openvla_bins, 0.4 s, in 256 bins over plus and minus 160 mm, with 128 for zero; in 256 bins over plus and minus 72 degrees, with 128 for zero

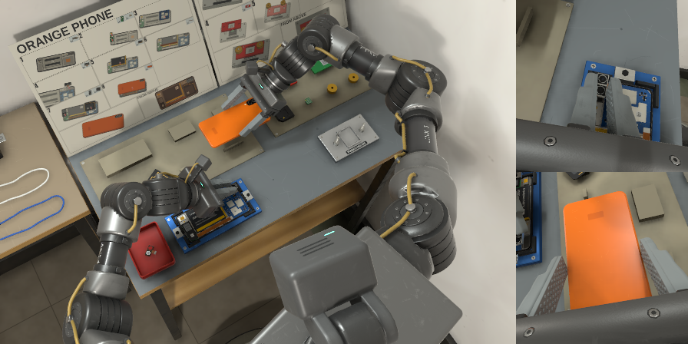R -53 -129 1319, -68 62 38, -52 -78 35, 76. L -70 36 1286, 62 -7 78, 52 78 -34, 11. Base. Camera 1217, 5 -43 -90

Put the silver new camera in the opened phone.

128 128 128 128 128 128 152 128 132 135 127 127 125 0 128 128 128
